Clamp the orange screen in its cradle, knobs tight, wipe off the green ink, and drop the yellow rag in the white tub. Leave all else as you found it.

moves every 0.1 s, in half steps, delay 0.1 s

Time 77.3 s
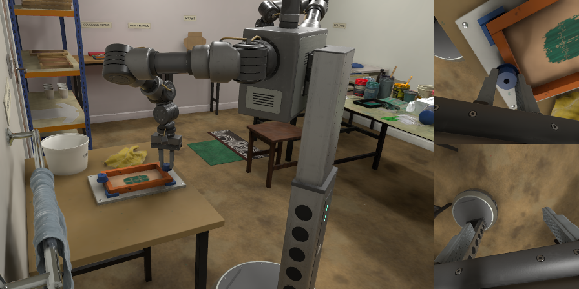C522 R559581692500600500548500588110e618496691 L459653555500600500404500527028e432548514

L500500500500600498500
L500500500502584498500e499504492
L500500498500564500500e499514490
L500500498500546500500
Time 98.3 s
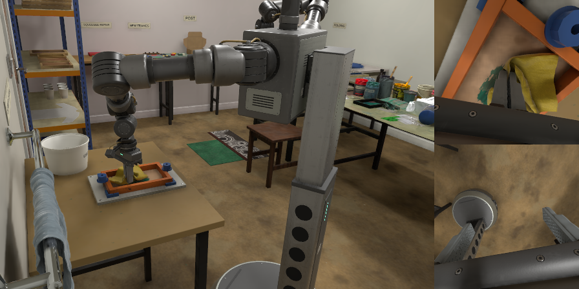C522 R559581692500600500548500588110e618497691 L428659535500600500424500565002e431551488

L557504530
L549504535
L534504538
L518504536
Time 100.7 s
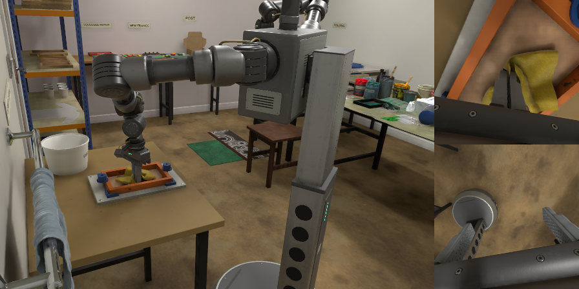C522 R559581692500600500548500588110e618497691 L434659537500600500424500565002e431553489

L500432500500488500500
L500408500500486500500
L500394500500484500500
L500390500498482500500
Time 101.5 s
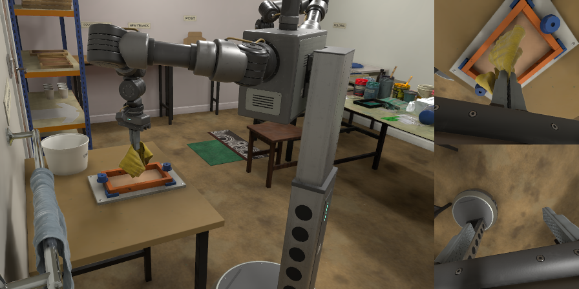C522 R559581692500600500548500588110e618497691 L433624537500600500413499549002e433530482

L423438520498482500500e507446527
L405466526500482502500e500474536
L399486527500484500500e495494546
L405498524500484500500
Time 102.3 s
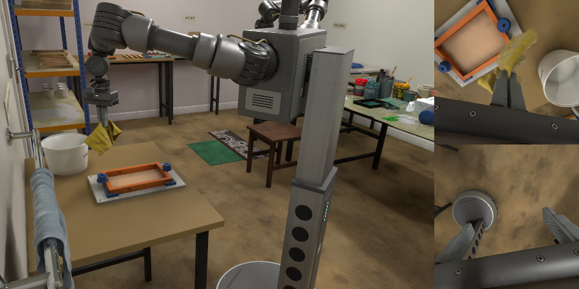C522 R559581692500600500548500588110e618496691 L404610545501600500404501530002e433520495

hold
hold
hold
B502500500
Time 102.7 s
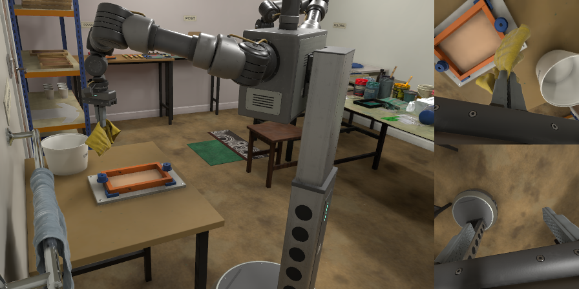C522 R559581692500600500548500588110e618496691 L403610545500600500404501529002e433520496

B510500500
B523500500
B537500500
B548500500
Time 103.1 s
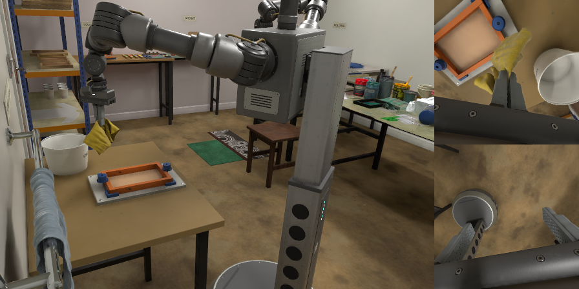C522 R556581694499600500548500588110e614496693 L400609546500600500404500529002e429520498

B555500500
L496504502 B559500499
B558500499
B555500499
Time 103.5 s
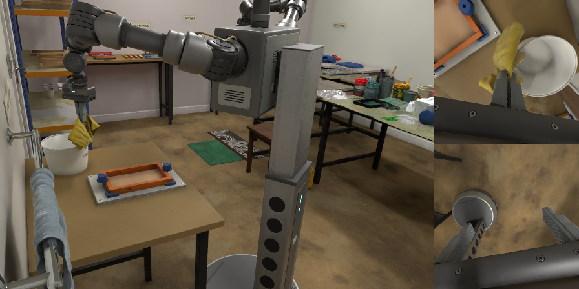C522 R534582706500600500548500587110e594497704 L378610559501600499404501529002e408520509

B546500500
B534500500
B520500500
L509494495502500502500
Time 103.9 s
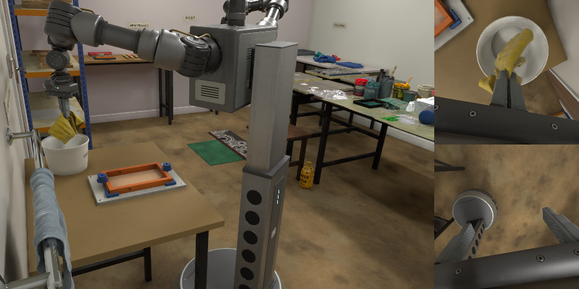C522 R516582716501600500549500587110e576496714 L359610569501600499404501529002e390520519

hold
hold
hold
hold
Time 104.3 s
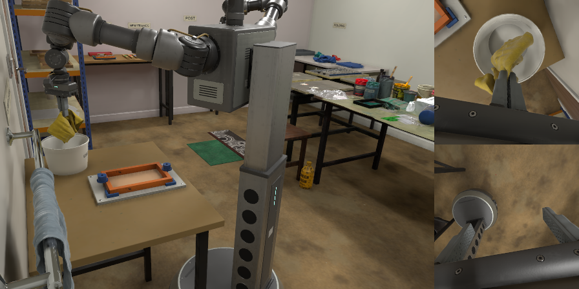C522 R516581716500600500549500587110e575496715 L360609569500600500404500530002e389520520

hold
hold
L502498498
hold
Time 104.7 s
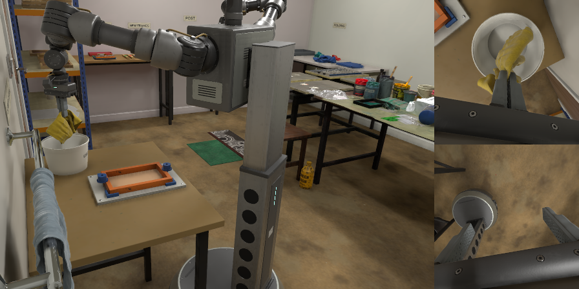C522 R515582717500600500549500587110e575497715 L358610570500600500404500530002e389520520

hold
hold
hold
Re497492506 L502518498
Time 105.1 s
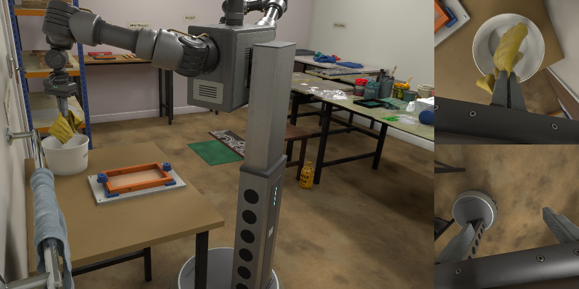C522 R515581717500600500549500587110e575496715 L359610569500600500404500530002e389521520

L504540496
L502568498
L500588498
L500596500
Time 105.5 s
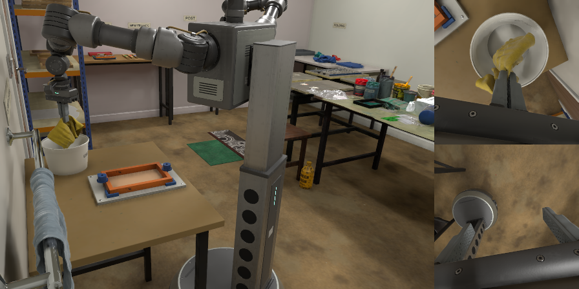C522 R515581716500600500549500587110e574495716 L359617569500600500404500529002e388524521

L500600500
L500596500
L502588500
L500568500
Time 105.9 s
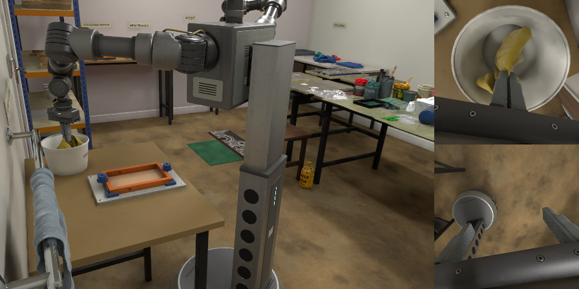C522 R515581717500600500549500587110e574495716 L359638569500600500404500530002e386537524

L500546500
L500524500
hold
hold
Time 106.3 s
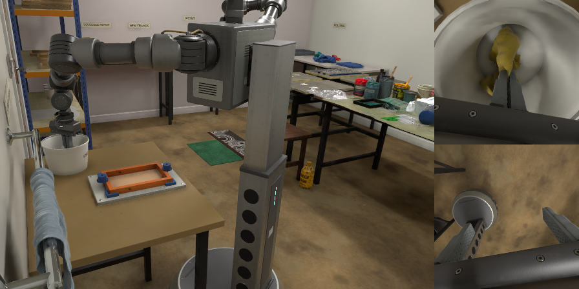C522 R515581717500600500549500587110e574495716 L359648569500600500404500530002e386545526

hold
hold
L500498500500498500540
L500498498500498500540
L500496498500500500540
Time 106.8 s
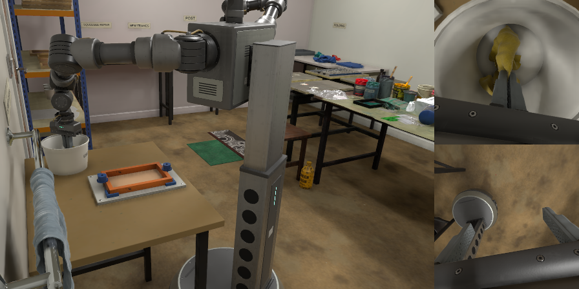C522 R515581717500600500549500587110e574495716 L359648569500600500404500529002e386545526

L500494500500500500540
L500492500500500500539
L500486500
L500472500
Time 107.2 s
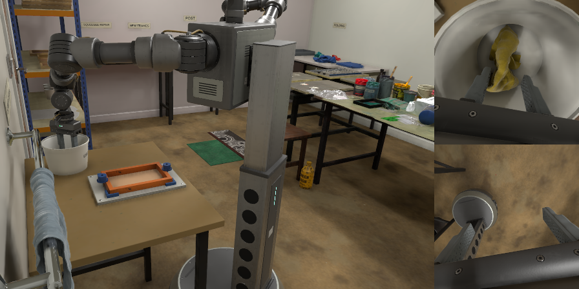C522 R515581717500600500549500587110e574495716 L359647569500600500404500529056e386544525

L500456500
L500430500
L500406500
L500396500
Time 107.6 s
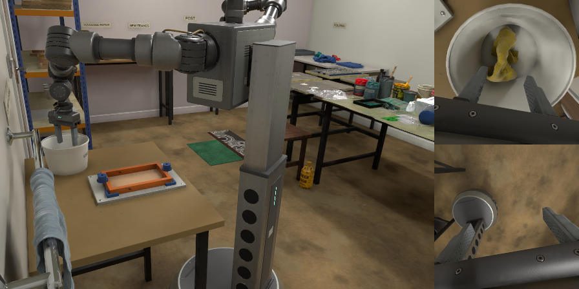C522 R515581717500600500549500587110e574495716 L359636569500600500404500529059e386538523

L500402500
L500424500
L500448500e506460501
L500476500e504478502
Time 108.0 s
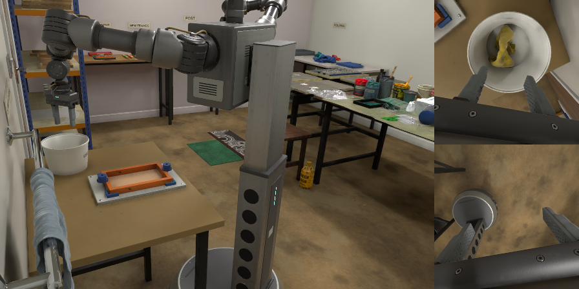C522 R515581717500600500549500587110e574495716 L359618569500600500404500529059e387526520

hold
L500500500
hold
hold
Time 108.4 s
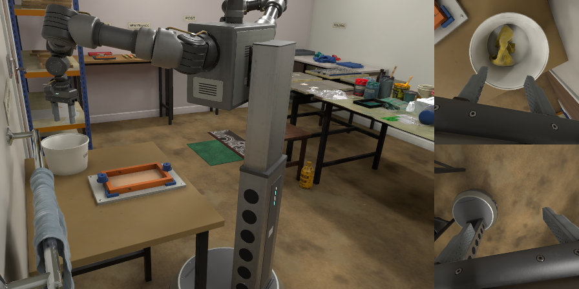C522 R515581717500600500549500587110e575496715 L359616569500600500404500529059e388523520

hold
hold
hold
hold
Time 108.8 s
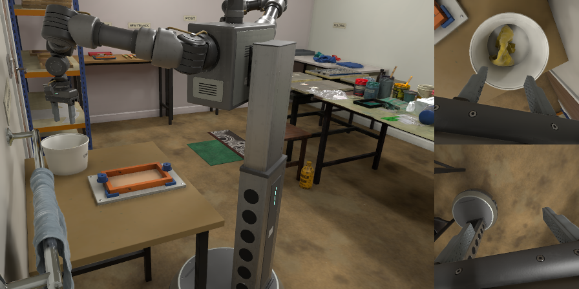C522 R515581717500600500549500587110e575496715 L359616569500600500404500529059e388523520

hold
hold
hold
hold
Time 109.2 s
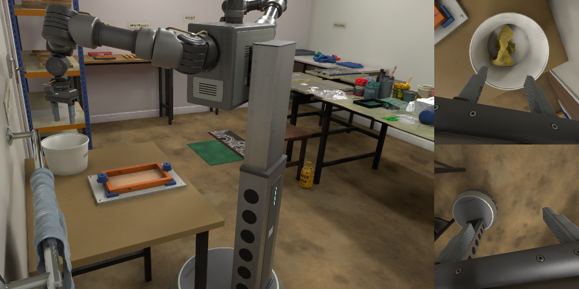C522 R515581717500600500549500587110e575496715 L359616569500600500404500529059e388523520

done
